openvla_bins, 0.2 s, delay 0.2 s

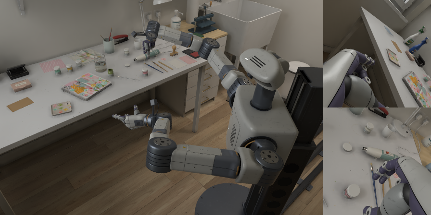R -89 -326 1598, -1 79 61, -24 -60 76, 54, tips 15 12 124, 24 81 126, 6 81 125, -10 40 66, -22 39 60. L -179 20 1275, -52 -38 77, 84 -39 37, 72, tips 15 12 123, 15 -106 124, 6 -44 75, -10 -40 66, -22 -39 60. Base. Camera 886, 1 -79 -61

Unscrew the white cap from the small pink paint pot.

128 128 128 128 128 128 145 128 128 128 128 128 128 128 128 128 128 128 128 128 128 128 130 128 132 125 129 132 191 128 128 128 128 128 128 128 128 128 128 128 128 128 128 128 128 128 128
